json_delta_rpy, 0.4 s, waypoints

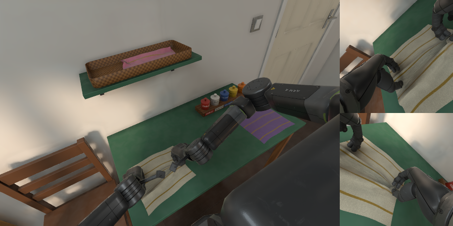R 392 23 764, 0 4 -100, 99 11 1, 5, tips 15 38 123, 23 60 125, 6 58 124, -10 42 57, -22 41 52. L 393 210 765, 1 -4 -100, -99 11 -1, 33, tips 15 -23 124, 24 -69 125, 6 -71 125, -10 -40 66, -21 -39 60. Base. Camera 46 190 1416, 69 -30 -66, -48 -87 -10

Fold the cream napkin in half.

{"right": {"position": {"x": 0.2, "y": 0.0, "z": -0.5}, "grip": 0.09, "thumb": {"thumb_x": 0.2, "thumb_y": -2.0, "thumb_z": 1.1}, "index": {"index_x": 0.3, "index_y": 0.7, "index_z": 0.2}, "middle": {"middle_x": 0.0, "middle_y": 0.7, "middle_z": 0.2}, "ring": {"ring_x": 0.0, "ring_y": -1.2, "ring_z": 4.6}, "little": {"little_x": 1.1, "little_y": -1.6, "little_z": 4.2}}, "left": {"position": {"x": 0.3, "y": 0.6, "z": 7.8}, "rotation": {"roll": 0.6, "pitch": 0.6, "yaw": 0.0}, "grip": 0.41, "thumb": {"thumb_x": 0.0, "thumb_y": 2.7, "thumb_z": 0.0}, "index": {"index_x": 0.0, "index_y": -3.0, "index_z": 0.0}, "middle": {"middle_x": 0.0, "middle_y": -3.8, "middle_z": 0.4}, "ring": {"ring_x": 0.1, "ring_y": 0.1, "ring_z": -0.4}, "little": {"little_x": 0.7, "little_y": -0.2, "little_z": -0.7}}, "base": {"forward": 0.1, "left": 0.0, "turn_left": 0.0}}
